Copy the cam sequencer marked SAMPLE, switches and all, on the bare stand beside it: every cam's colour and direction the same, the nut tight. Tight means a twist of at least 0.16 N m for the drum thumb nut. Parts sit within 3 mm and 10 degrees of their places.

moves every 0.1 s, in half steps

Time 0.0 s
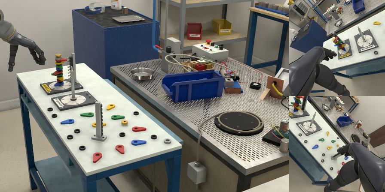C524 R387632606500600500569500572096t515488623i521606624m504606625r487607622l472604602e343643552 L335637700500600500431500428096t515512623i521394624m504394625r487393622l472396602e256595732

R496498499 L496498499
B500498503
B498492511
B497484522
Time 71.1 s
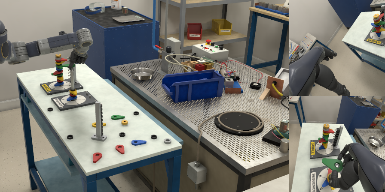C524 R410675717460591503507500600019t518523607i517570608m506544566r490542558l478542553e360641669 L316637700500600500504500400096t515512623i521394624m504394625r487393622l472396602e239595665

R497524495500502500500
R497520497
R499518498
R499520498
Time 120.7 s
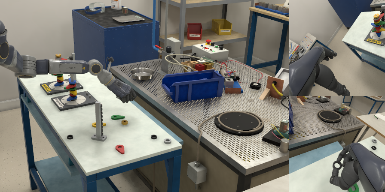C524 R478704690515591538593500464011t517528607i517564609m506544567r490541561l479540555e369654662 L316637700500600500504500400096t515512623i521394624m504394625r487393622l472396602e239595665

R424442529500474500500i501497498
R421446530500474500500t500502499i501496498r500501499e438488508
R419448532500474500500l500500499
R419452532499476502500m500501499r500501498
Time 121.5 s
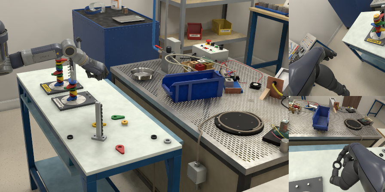C524 R442683704500591541600500501011t518528607i518564608m506545565r490542558l478541552e342652661 L316637700500600500504500400096t515512623i521394624m504394625r487393622l472396602e239595665

R416460533499474502500
R416462533499472502500
R416464533500470500500
R421470530500468500500
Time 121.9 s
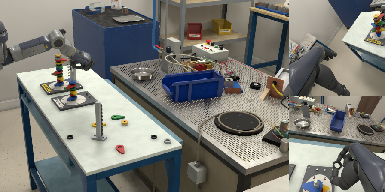C524 R423674712491592539598500522011t518528607i518564608m506544564r489543558l478541552e332650659 L316637700500600500504500400096t515512623i521394624m504394625r487393622l472396602e239595665

R435478526500468500500t500501499i500497498m500500501r500500501l500499501
R449486519502472501500m500500502r500499501e486494496
R466498511501478502500m500500503r500499502l501499502e492494500
R479504507499484502500
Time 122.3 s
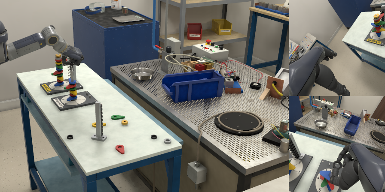C524 R412672717483591537591500541011t518528606i518565608m506544566r490542559l478540553e328649657 L316637700500600500504500400096t515512623i521394624m504394625r487393622l472396602e239595665

R491504502500492500500
hold
hold
hold
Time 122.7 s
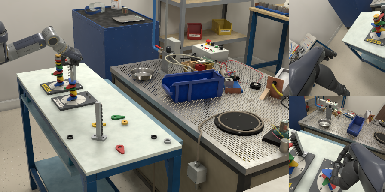C524 R410672717482591536589500545011t518528606i518565608m506544567r490542560l479540554e329649657 L316637700500600500504500400096t515512623i521394624m504394625r487393622l472396602e239595665

R500510500
R500522500
R501526498
R499524498
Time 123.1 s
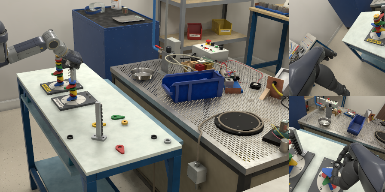C524 R411677717482591536589500545011t518528606i518565608m506544567r490542560l479540554e329651656 L316637700500600500504500400096t515512623i521394624m504394625r487393622l472396602e239595665

R499520498
R499518498
R499520498
R499522498
